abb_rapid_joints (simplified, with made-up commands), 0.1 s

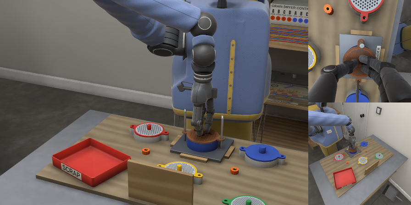R joints 131 24 -112 128 -64 26 26, 558 -28 88, 1 0 -100, -97 24 -1, 4, tips 0 -15 177, 15 8 176, -15 15 178. Torso joints 448. Base. Camera 2094 104 874, -90 -17 -41, -18 98 -1
MoveAbsJ [131.2,24.0,-112.3,127.7,-63.9,26.4,26.1], v10, fine, tool0;
g_MoveTo 3.7;
Set_thumb [0.0,-15.0,176.6];
Set_index [15.2,7.6,176.2];
Set_middle [-15.2,14.8,178.3];
Set_torso [448.3];
Set_base [0.0,0.0,0.0];

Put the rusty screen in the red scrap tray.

MoveAbsJ [131.7,24.1,-111.9,127.5,-64.2,27.2,25.9], v30, fine, tool0;
g_MoveTo 0.0;
Set_thumb [0.0,-9.4,174.2];
Set_index [15.2,7.2,176.0];
Set_middle [-15.2,8.5,176.2];
Set_base [0.0,-0.1,0.0];
